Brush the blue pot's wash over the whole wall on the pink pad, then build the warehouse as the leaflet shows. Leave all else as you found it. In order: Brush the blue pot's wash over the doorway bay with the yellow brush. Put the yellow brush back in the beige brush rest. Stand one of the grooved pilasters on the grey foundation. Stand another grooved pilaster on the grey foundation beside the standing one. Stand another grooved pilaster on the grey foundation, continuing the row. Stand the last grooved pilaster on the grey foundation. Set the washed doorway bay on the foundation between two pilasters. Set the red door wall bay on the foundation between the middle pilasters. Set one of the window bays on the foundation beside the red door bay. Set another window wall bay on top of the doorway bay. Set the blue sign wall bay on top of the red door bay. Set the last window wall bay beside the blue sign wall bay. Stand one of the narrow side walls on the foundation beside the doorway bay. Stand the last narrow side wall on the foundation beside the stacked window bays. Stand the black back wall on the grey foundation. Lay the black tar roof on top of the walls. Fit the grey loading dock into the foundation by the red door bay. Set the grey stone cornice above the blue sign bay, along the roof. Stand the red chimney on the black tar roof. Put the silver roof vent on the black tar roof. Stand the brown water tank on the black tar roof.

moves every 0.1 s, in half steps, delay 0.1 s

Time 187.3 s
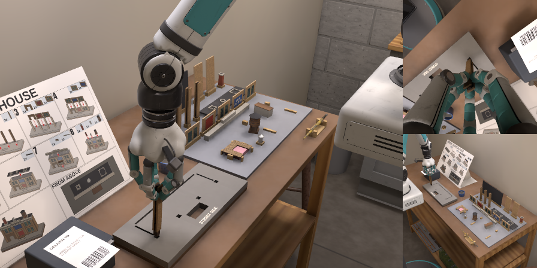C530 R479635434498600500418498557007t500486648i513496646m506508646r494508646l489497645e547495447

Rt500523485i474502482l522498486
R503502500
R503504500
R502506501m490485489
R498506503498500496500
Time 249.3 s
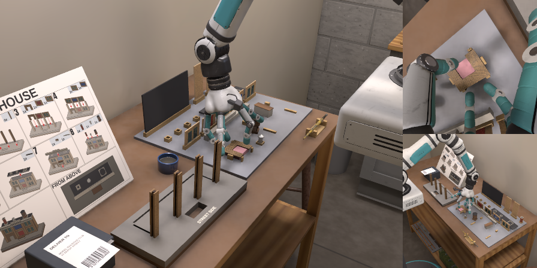C530 R522659527526595483419531551050t500460647i612463629m518525647r483523647l389464631e548512506

Rt500511500m497495499r502497500
Rt500511500
Rt500503499m497496499r503497499
Rt500501500m499499500r501499500
Rt500503500
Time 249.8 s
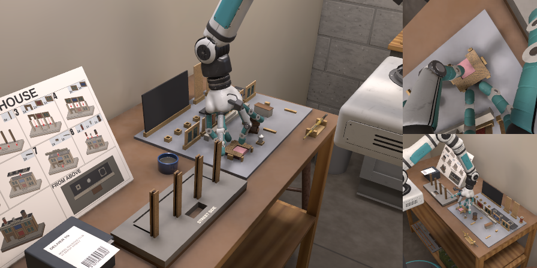C530 R522659527526595483419531551035t500471646i612463629m514519646r486520647l389464631e548512506

Rt500505499m498498499r502497499
Rt500511496i498501502m495493496r505493496l501500501
Rt500501500i501500500m501501500r500501500l498499498
R501504498r498503501
R501512498500498500500
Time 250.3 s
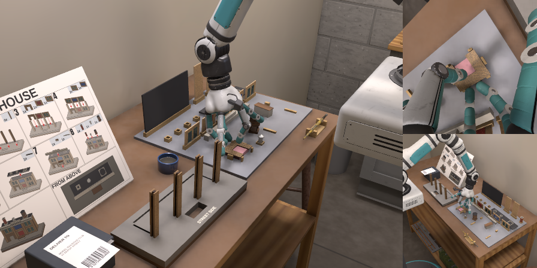C530 R522659527526595483419531551029t500477646i613463629m513518646r487518646l388464630e548512506

R501518498l499500499
R503516500
R503510500
hold
R506500499l498499498
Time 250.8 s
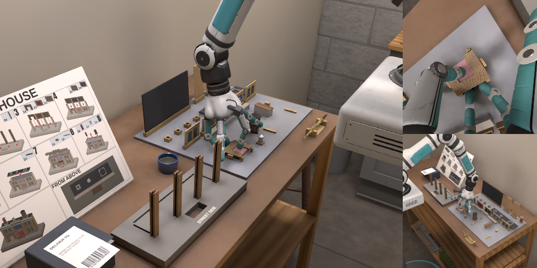C530 R522663527526595483419531550034t500475646i613463629m515520646r486520647l389464631e546515506

R508498496
R508496496502500501500
R504490498503500502500l499500499
R504486498502500504500
R506484499502500504500
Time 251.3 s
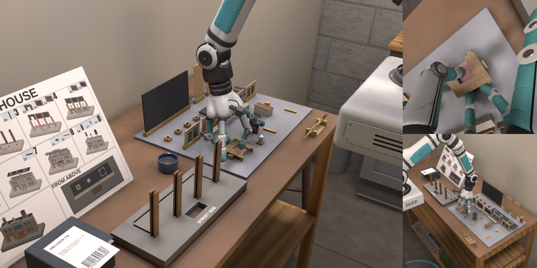C530 R523662526525596485419529550034t500475646i613463629m515521647r485521647l388464630e547512506

R508484499504500505500
R510482497506500509500l498499498
R512482494506500512500
R513482492508500513500
R516484492508500513500l499500499
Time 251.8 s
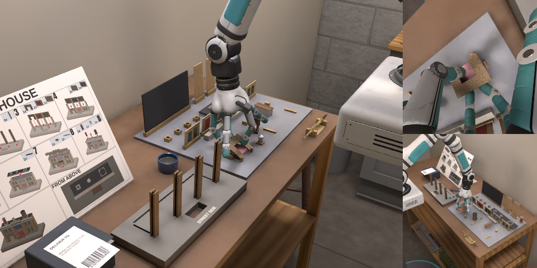C530 R525657525516598490416519552034t500475646i613463629m515521647r485520647l387463629e552505503

R517488490508500513500
R517490490509500514500
R517492490509500514500
R520494490507500515500
R520496490507500515500
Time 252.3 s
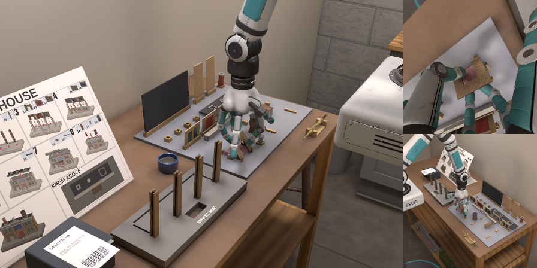C530 R528655523504600498415505552034t500475646i613463629m515520647r485520647l389464631e556499501

R519498491509500514500
R518500489510500517500l498499498
R514498491508500513500
R508496499
R502496501502500501500
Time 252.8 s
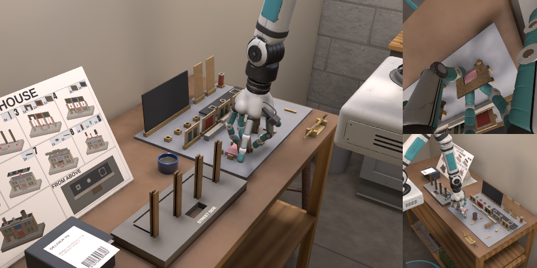C530 R532655521492600505415490552034t500475646i613463629m515520647r485520647l387463629e560495499

R502494501
R503494500
hold
R502498501
hold
